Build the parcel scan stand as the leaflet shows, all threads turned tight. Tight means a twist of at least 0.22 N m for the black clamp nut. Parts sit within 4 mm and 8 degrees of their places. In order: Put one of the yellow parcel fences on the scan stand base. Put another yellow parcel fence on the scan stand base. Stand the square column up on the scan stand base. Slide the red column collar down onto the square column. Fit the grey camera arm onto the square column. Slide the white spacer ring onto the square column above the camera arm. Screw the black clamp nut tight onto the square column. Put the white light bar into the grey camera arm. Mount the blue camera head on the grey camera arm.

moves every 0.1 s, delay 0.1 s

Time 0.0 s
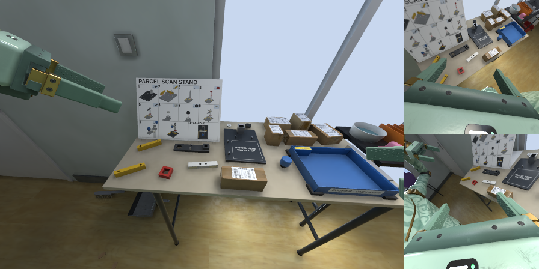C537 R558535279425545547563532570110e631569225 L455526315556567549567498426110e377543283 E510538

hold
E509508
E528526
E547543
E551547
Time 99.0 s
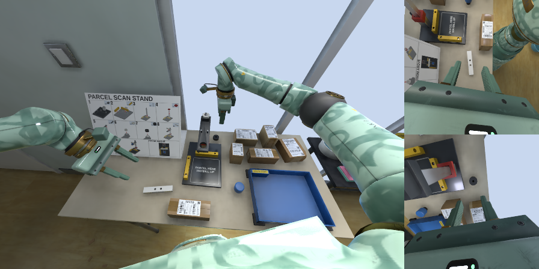C549 R522607366500600499504501600041e576554319 L445599300554584495478508403049e369531250 E488549

R496538502e492516497 L516548500496488495500
R497535502 L515547500497488495500
R497533502 L514545500497489496500
R497531502 L513540500497490496500e509522512
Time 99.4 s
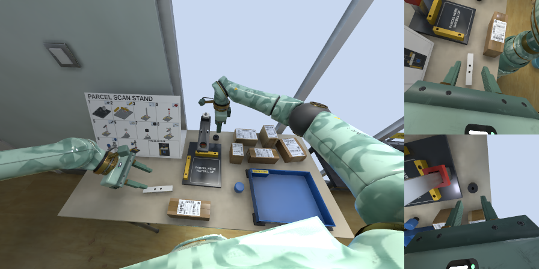C549 R520625368500600499504500600041e572561318 L452621300561579501497503400049e372541256 E488549

R497526501 L510531501498492497500
R498519501 L507521501499494498500
R499509500 L503510500
hold
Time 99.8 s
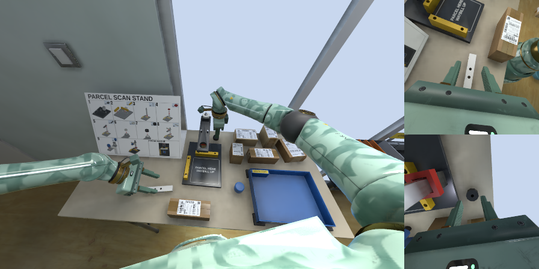C549 R519635368500600500504500600041e567567316 L456632300564577504506500400049e375549259 E488549

R500500500
hold
hold
R501508500500499501500
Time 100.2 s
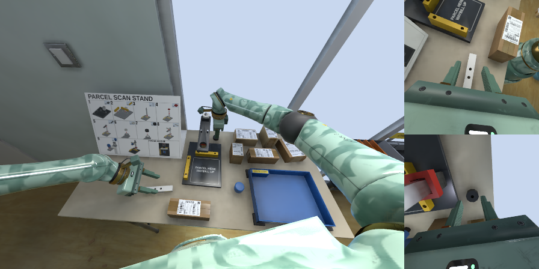C549 R519636369500600500504500600041e567567316 L456633300564577505507500400049e375550260 E488549

R502517501499497501500
R502521501498497500500
R502519501499498500500
R500516500
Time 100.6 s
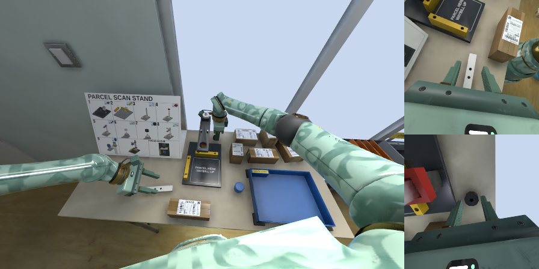C549 R520642369500600498501502600041e564569315 L456633300564577505507500400049e375549260 E488549

R501514499
R500508499
hold
R500500500
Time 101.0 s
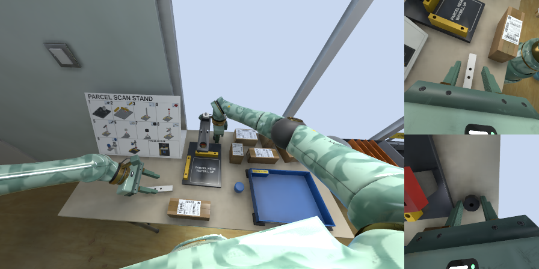C549 R520647369499600498501502600041e562572315 L456633300564577505507500400049e375549260 E488549

R500500500500500500460
hold
hold
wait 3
R500490500
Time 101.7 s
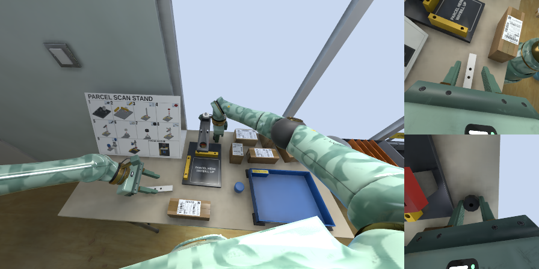C549 R520647369499600498501502600033e562572315 L456633300564577505507500400049e375549260 E488549

R500479500
R501468499
R502462497
R503454497
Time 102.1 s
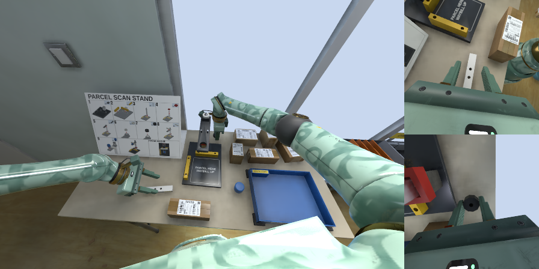C549 R520640369499600498501502600033e566568316 L456633300564577505507500400049e375549260 E488549

R503450497
R502447497e513476506
R501445498
R501444498
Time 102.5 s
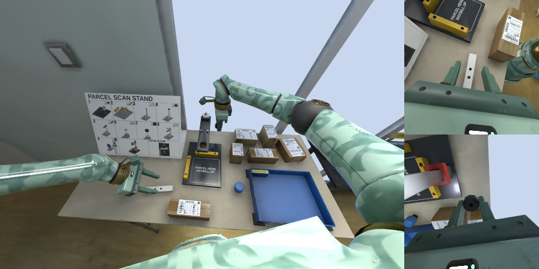C549 R521620368499600499501501600033e573559318 L456633300564577505507500400049e375549260 E488549

R500443498
R500444498
R498446496
R487453488
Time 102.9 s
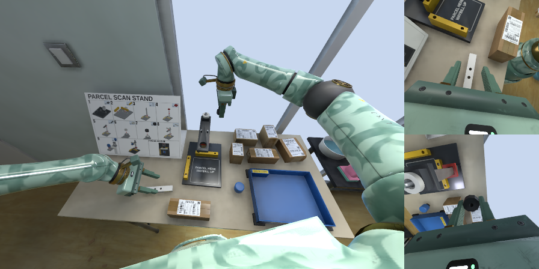C549 R521597367499600498501502600033e575546320 L456633300564577505507500400049e375549260 E488549

R476463479
R467480472e486496502 L500500499
R466493471
R472500476
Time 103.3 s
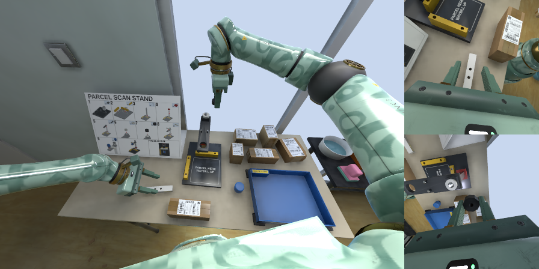C549 R513581360500600499500501600033e572538322 L456633300564577505507500400049e375550260 E488549

R481501483
R490500491
hold
R500500500500500501500
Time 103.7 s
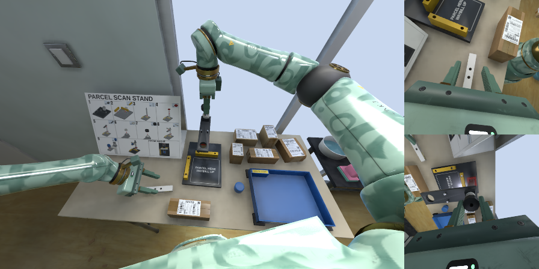C549 R504582353500600498500502600033e568540322 L456633300564577505507500400049e375550260 E488549

R500500500
hold
hold
hold
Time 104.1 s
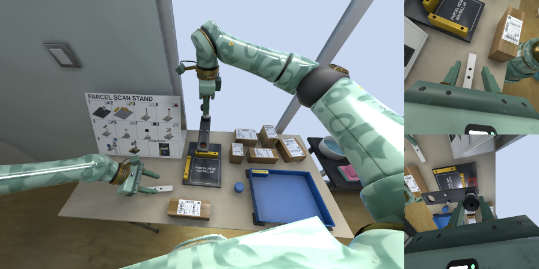C549 R504582353499600498500502600033e568540322 L456633300564577505507500400049e375550260 E488549

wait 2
R503500498
R504501497500500499500
R503504497
R501507499
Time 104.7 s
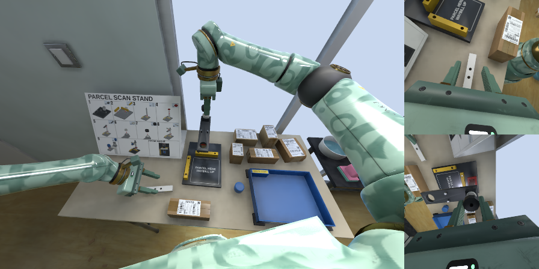C549 R505582352500600498500502600033e569540322 L456633300564577505507500400049e375550260 E488549

R501508499
R501508499
R500507499
R500506500
